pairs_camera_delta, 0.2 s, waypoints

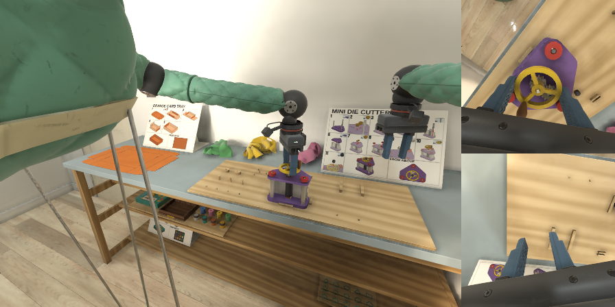R 494 3 664, 5 93 36, -99 1 12, 35. L 200 45 744, 5 93 36, -3 -36 93, 69. Base. Camera 458, -5 -93 -36

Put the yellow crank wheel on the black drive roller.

R: position x=+0 y=+0 z=+0 | L: position x=+1 y=+4 z=+2 rotation rx=+0.0 ry=+0.0 rz=-0.1 grip=-10 | base forward=+0 left=+0 turn_left=+0.0
